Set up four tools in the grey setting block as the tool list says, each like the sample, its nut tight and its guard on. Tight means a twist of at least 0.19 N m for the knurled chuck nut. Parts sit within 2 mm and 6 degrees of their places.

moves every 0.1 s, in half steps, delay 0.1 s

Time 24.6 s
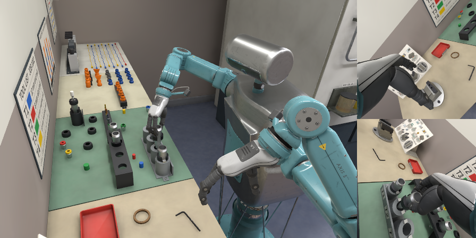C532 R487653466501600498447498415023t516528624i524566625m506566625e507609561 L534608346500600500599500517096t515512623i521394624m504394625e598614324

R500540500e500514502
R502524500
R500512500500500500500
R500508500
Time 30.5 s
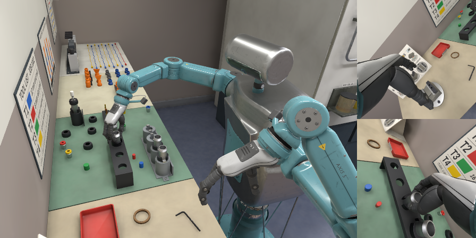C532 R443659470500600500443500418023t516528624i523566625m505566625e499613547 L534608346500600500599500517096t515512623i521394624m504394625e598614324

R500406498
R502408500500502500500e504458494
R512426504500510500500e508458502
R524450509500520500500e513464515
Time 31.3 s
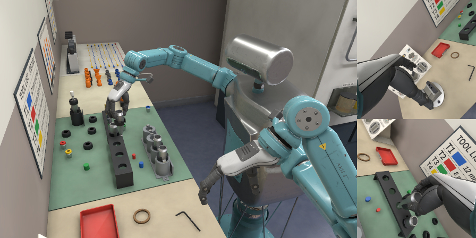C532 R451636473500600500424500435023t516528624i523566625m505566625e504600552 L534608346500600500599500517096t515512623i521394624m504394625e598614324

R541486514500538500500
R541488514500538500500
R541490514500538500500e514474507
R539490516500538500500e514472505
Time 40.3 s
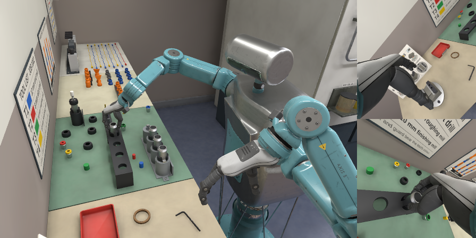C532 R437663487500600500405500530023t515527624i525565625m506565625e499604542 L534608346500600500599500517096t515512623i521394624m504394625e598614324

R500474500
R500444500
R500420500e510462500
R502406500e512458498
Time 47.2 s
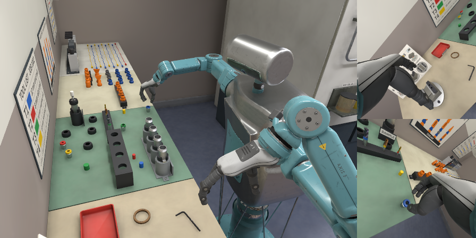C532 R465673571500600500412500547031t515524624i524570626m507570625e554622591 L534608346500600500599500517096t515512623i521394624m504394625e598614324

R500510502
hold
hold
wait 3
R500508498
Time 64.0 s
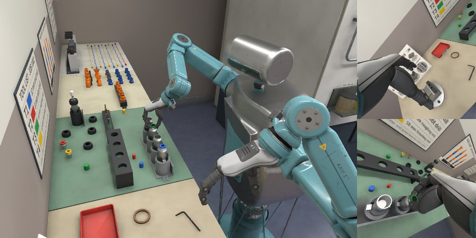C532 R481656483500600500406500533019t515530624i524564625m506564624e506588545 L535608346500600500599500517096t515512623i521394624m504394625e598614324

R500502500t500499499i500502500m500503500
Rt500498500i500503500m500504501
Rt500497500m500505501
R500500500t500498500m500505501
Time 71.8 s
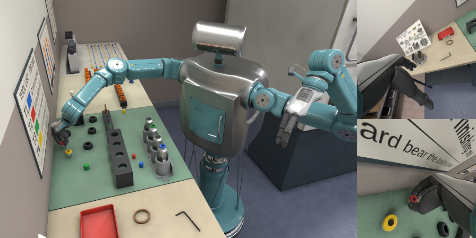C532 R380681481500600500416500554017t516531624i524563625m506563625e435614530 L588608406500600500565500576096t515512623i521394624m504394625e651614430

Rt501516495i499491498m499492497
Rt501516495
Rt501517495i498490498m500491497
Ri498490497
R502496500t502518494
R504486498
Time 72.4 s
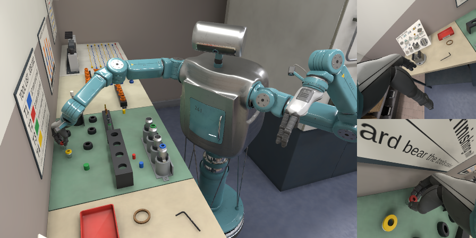C532 R380681481500600500416500554016t515531624i524562626m506562625e435614530 L588608406500600500565500576096t515512623i521394624m504394625e651614430

R518472497500496500500t502519493
R540460494500490500500e497458526
R566454493500486500500
R587450490500482500500
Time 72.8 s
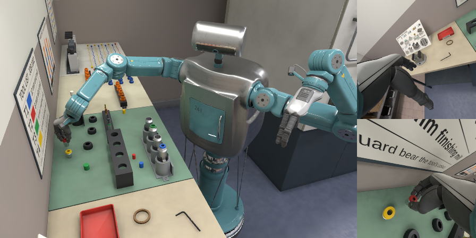C532 R390673480500600500412500548016t515531623i524562626m506562625e434607534 L588608406500600500565500576096t515512623i521394624m504394625e651614430

R597452486500478500500
R601454484500478498500
R603456484500478498500e508460510 Le498500500
R603458486502478498500e512458504
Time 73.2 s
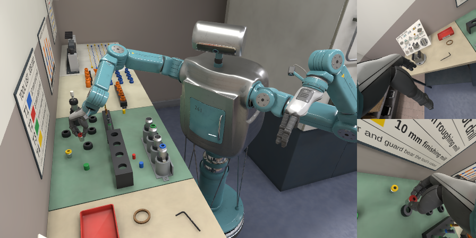C532 R411663477499600499406500533016t515532623i524562626m506562625e434599540 L588608406500600500565500576096t515512623i521394624m504394625e651614430

R605458486502476498500
R605460484500476498500
R607462484500476498500
R607464484500478500500
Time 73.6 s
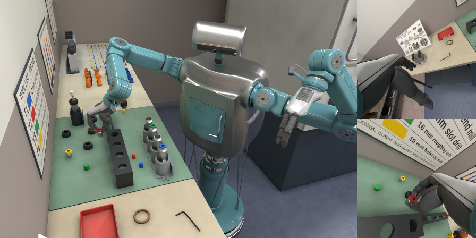C532 R433655474500600500401500516016t515532623i524562626m506562625e437592539 L588608406500600500565500576096t515512623i521394624m504394625e651614430

R607466484502478500500e525466471
R607468482502476498500e527466469
R609468484500476498500e531468465
R607470484500476498500
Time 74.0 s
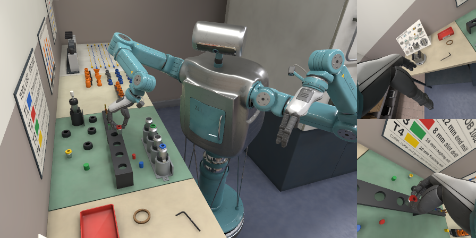C532 R453649471499600500400499501016t515532623i524562626m506562625e443585532 L588608406500600500565500576096t515512623i521394624m504394625e651614430

R607472484500476498500
R609474484502476498500
R605480486502478498500
R595486486500480500500
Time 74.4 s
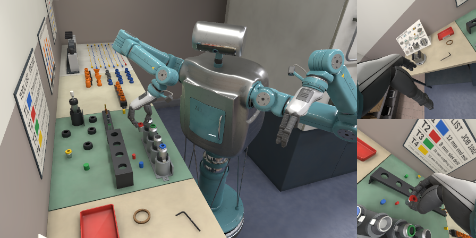C532 R477643468500600500402500483016t515532623i524562626m506562625e451580523 L588608406500600500565500576096t515512623i521394624m504394625e651614430

R575498489500484500500t501518494m499490495e537484466
R550512492500488498500
R526520495
R510516498
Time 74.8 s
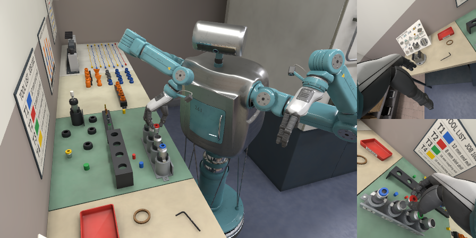C532 R487646466500600500403500476016t515531624i524562626m506562625e457579517 L588608406500600500565500576096t515512623i521394624m504394625e651614430

R502508500
hold
R500500500500498500500
hold
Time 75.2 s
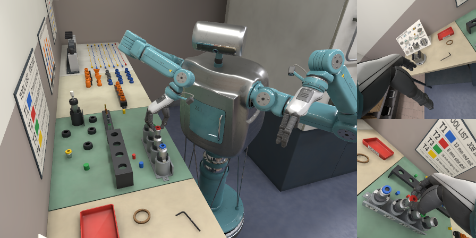C532 R487647466500600500403500475016t515531624i524562626m506562625e457579516 L588608406500600500565500576096t515512623i521394624m504394625e651614430

hold
hold
R498510500
R498522498
R498528500
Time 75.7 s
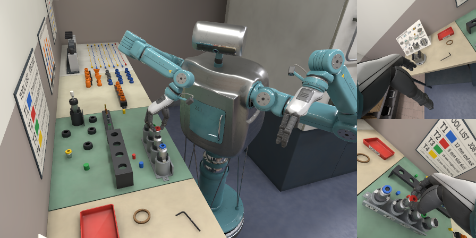C532 R487649466500600500403500475016t515531624i524562626m506562625e457581515 L588608406500600500565500576096t515512623i521394624m504394625e651614430

R500528500
R502526500
R502524500
R500518500
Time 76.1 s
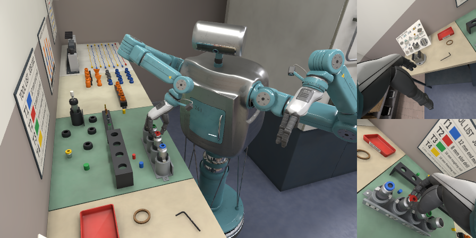C532 R487655466500600500403500475016t515531624i524562626m506562625e456584513 L588608406500600500565500576096t515512623i521394624m504394625e651614430

R500512500
R500506500
Ri498489496m500491497
hold
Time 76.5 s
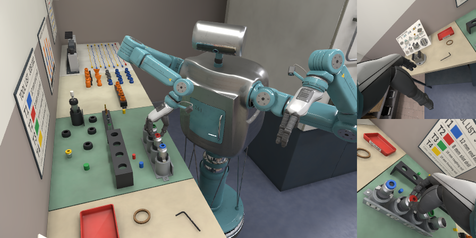C532 R487656466500600500403500475016t515531624i524562625m506562624e456584513 L588608406500600500565500576096t515512623i521394624m504394625e651614430

hold
Rt500509498i499495499m500496499
R500502500t501500500i500501500m500500499
Rt500499500m500501500
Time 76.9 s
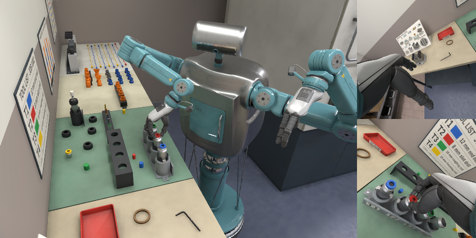C532 R487656466500600500403500475017t515530624i524562626m506562624e456584513 L588608406500600500565500576096t515512623i521394624m504394625e651614430

Rt500499500i500502500m500502500
Rt500499500i500502500m500503501
Rt500498500i500503500m500504501
Rt500495500i500506500m500507501
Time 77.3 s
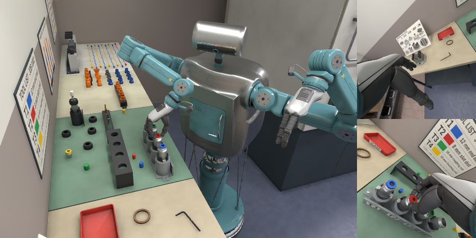C532 R487656466500600500403500475023t515527624i524566625m505564624e456584513 L588608406500600500565500576096t515512623i521394624m504394625e651614430

Rm501509501
Rt500498500m501509501
R500496500i500501500m501502501
R500486500m500499500
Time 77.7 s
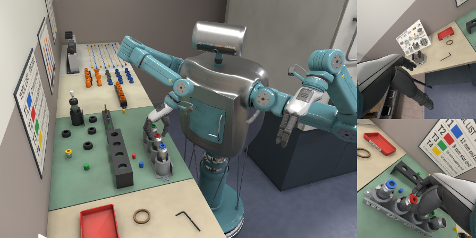C532 R487655466500600500403500475032t515524624i524570626m507572626e456584513 L588608406500600500565500576096t515512623i521394624m504394625e651614430

R500472500
R500458500m500498500
R502454500m500499500
R500462500
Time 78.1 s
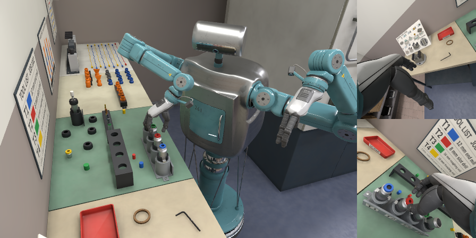C532 R487647466500600500403500475031t515524624i524570626m506570625e456581515 L588608406500600500565500576096t515512623i521394624m504394625e651614430

R500476500
R500490500e504488506
hold
hold
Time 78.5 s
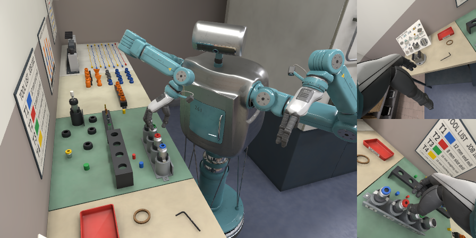C532 R487645466500600500403500475031t515524624i524570626m506570625e457579517 L588608406500600500565500576096t515512623i521394624m504394625e651614430

R500500500
hold
B496493500
B488480500
B480467500
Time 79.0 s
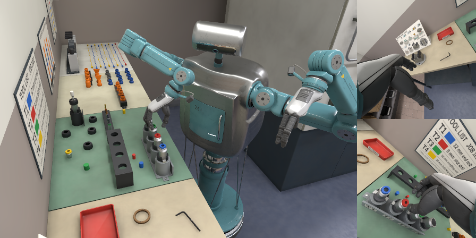C532 R485645471500600501403500475031t515524624i524570626m506570625e456579521 L586608411500600501565500576096t515512623i521394624m504394625e650614434

B475457500
B473453500
B474456500
B478463500
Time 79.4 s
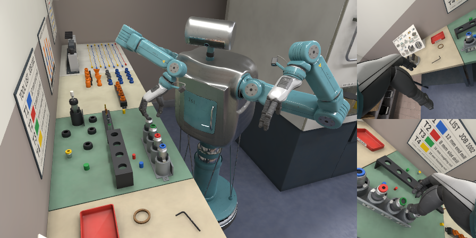C532 R478645491500600500403500475031t515524624i524570626m506570625e448579542 L579608432500600500565500576096t515512623i521394624m504394625e642614455

B484473500
B492487500
hold
hold
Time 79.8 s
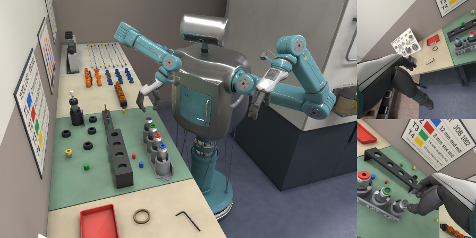C532 R475645500500600500403500475031t515524624i524570626m506570625e445579550 L576608440500600500565500576096t515512623i521394624m504394625e639614463

hold
hold
hold
hold
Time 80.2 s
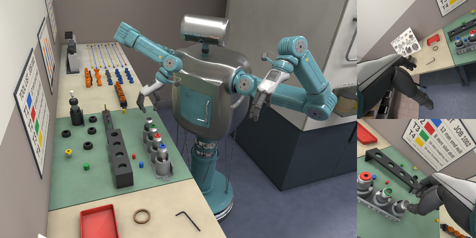C532 R475645499500600500403500475031t515524624i524570626m506570625e446579550 L576608439500600500565500576096t515512623i521394624m504394625e640614463

R492492496
R480486493500498500500
R457490484500494500500
R435498475500490500500
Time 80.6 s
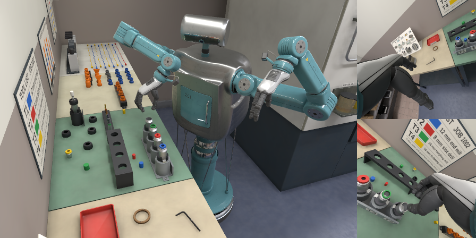C532 R469643497500600500404500472031t515524624i524570626m506570625e443579552 L576608439500600500565500576096t515512623i521394624m504394625e639614463

R413508466500488500500
R399514462498488500500
R393522462500488500500e461532530
R396524460500486502500e467530527
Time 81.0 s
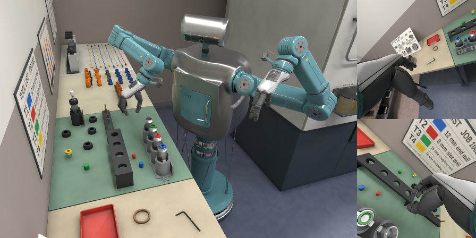C532 R448646489501600501407501464031t515524624i524570626m506570625e435585559 L576608439500600500565500576096t515512623i521394624m504394625e639614463

R396526460498486502500e471532521
R396530460498486500500e475534515
R396534460498486500500
R398536460498488502500
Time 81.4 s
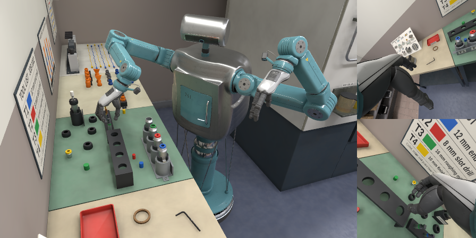C532 R427653480501600501411501455031t515524624i524570626m506570625e429592562 L576608439500600500565500576096t515512623i521394624m504394625e639614463

R399536462498488502500
R399538462498486500500
R400540460498486500500e497542480
R402544460498488502500e503544470
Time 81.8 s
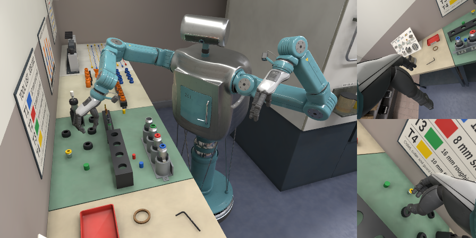C532 R408660474501600501415501447031t515524624i524570626m506570625e427601559 L576608439500600500565500576096t515512623i521394624m504394625e639614463

R411546464498488502500e507544464
R425550469498490502500
R451548478498494500500
R475546487498496500500
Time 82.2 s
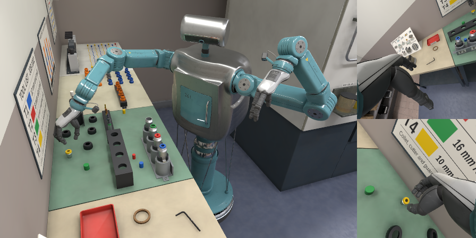C532 R392671467501600501419501442031t515524624i524570626m506570625e429611552 L576608439500600500565500576096t515512623i521394624m504394625e639614463

R490530494
R498516496
hold
hold
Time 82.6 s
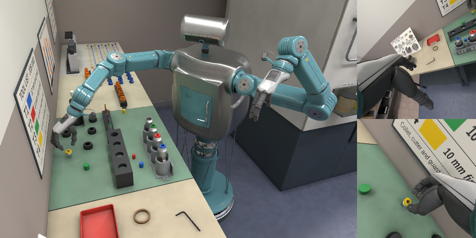C532 R391674467500600500419500441031t515524624i524570626m506570625e430614551 L576608439500600500565500576096t515512623i521394624m504394625e640614463

hold
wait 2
R500510500
R500520500
R500530500
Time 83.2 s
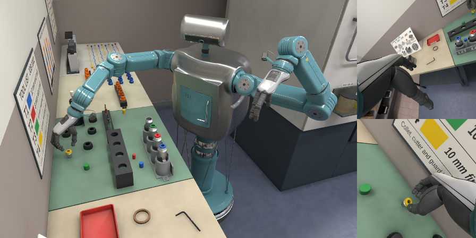C532 R391676467500600500419500441031t515524624i524570626m506570625e430615551 L576608439500600500565500576096t515512623i521394624m504394625e639614463

R500534500t500502500i500497500m500497500
R500526500t500504500i500495500m500495500
R500516500t500501500i500499500m500499500
Rt500508499i499496499m500497499
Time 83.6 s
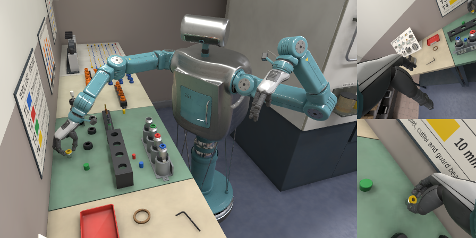C532 R391681467500600500419500441025t515527624i524566626m506566625e430618551 L576608439500600500565500576096t515512623i521394624m504394625e639614463

R500502500t500499500i500499500m500499500
Rt500505499i500496499m500496499
Rt501510497i500494498m500494498
Rt502519494i499490497m500491496
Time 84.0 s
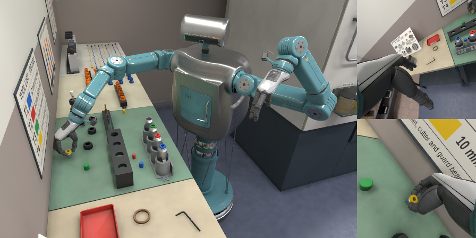C532 R391682467500600500419500441018t516531623i524563624m506564625e430618551 L576608439500600500565500576096t515512623i521394624m504394625e639614463

Rm499491497
Ri498491498
Rt501516495
Rm500492497
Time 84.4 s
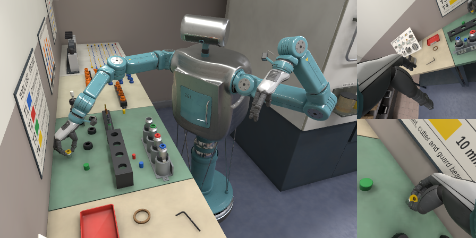C532 R391682467500600500419500441016t516531623i524563625m505563624e430618551 L576608439500600500565500576096t515512623i521394624m504394625e639614463

hold
hold
R502490500
R508478502
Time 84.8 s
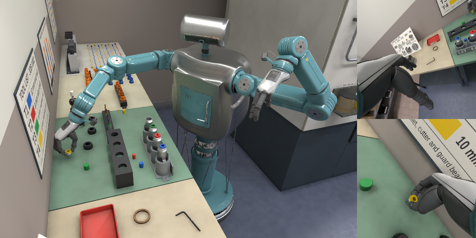C532 R391680467500600500419500441016t515531623i524563625m506563624e430618551 L576608439500600500565500576096t515512623i521394624m504394625e639614463

R524464509
R543456518e485456529
R563450527e484444539
R579448533
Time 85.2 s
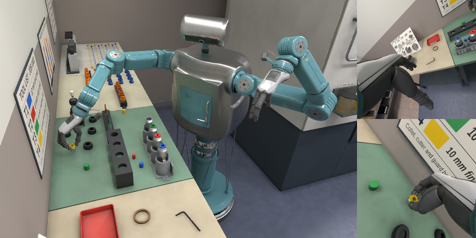C532 R401671471500600499419499441016t515531623i524563625m506563624e427609557 L576608439500600500565500576096t515512623i521394624m504394625e639614463

R587448536502498500500
R589450538
R591452538
R593454538500498498500e501458522
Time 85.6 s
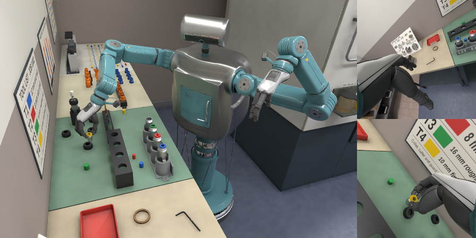C532 R418662478499600500420499440016t515531623i524563625m506563624e425601564 L576608439500600500565500576096t515512623i521394624m504394625e639614463

R595458536e507458516
R593460538
R595462538
R595460538502498498500
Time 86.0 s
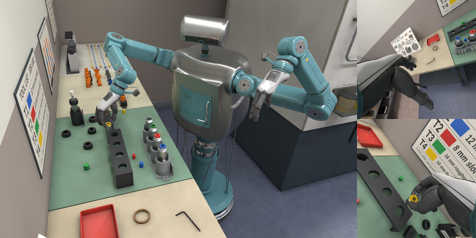C532 R437653485499600499420499440016t515531623i524563625m506563624e427593567 L576608439500600500565500576096t515512623i521394624m504394625e639614463

R596462540e518464495
R597464538e524458489
R597468538502498500500e527460485
R595474538e529466479
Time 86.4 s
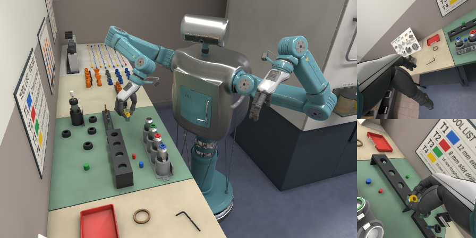C532 R457646494500600499421499439016t515531623i524563625m506563624e431585566 L576608439500600500565500576096t515512623i521394624m504394625e639614463

R587480536e529470477
R575488531e529472477
R555504522
R535518513
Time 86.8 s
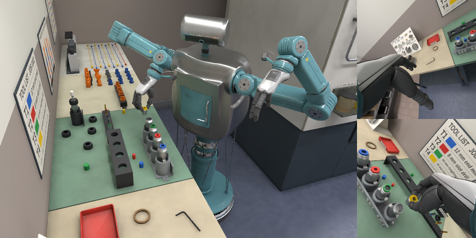C532 R472644500499600499421499438016t515531623i524563625m506563624e437579561 L576608439500600500565500576096t515512623i521394624m504394625e640614463

R516520505
R506512502
R502504500500498498500
hold
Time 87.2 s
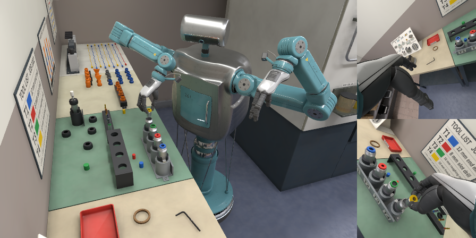C532 R475647501500600500422500438016t515531623i524563625m506563624e437580559 L576608439500600500565500576096t515512623i521394624m504394625e639614463

hold
hold
hold
R498510498
R496522498
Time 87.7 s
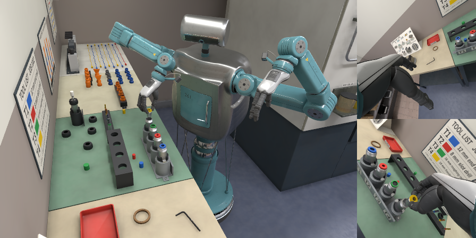C532 R475647501500600500422500438016t515531623i524563625m506563624e437581559 L576608439500600500565500576096t515512623i521394624m504394625e639614463

R498528498
R500528500t500516495i499490497
R502526500
R502524500
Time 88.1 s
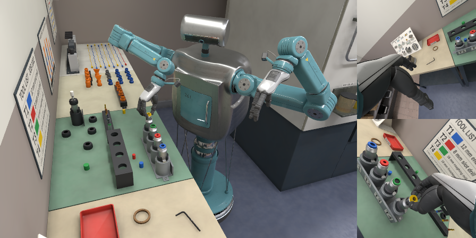C532 R474653501500600500422500438016t514531623i524562625m506563624e436584557 L576608439500600500565500576096t515512623i521394624m504394625e639614463

R500518500
R500512500
R500506500t503517495i498492497
hold
